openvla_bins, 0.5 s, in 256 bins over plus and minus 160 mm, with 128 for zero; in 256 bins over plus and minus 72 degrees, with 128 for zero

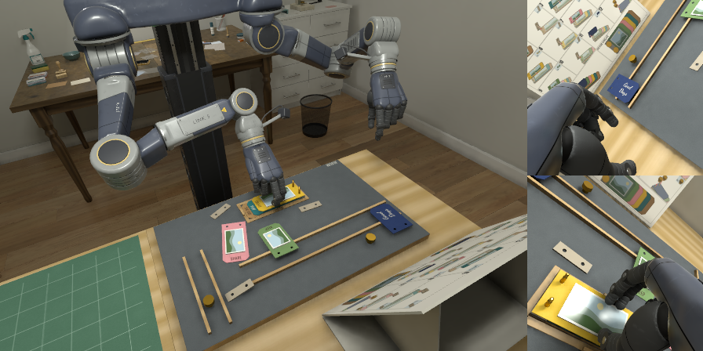R 24 48 788, 8 79 61, 41 53 -74, 28, tips 14 25 124, 23 67 125, 6 70 125, -10 42 58, -22 41 53. L 285 -118 788, 6 79 62, 0 -62 79, 28, tips 15 -17 125, 15 -76 125, 6 -43 73, -10 -40 65, -21 -40 59. Base. Camera 571, -6 -79 -61

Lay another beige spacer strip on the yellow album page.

126 120 122 128 128 128 108 128 123 129 128 132 128 128 132 129 128 128 130 128 127 131 77 174 118 131 163 155 86 128 131 128 128 125 128 128 128 128 128 128 129 128 129 128 128 128 128
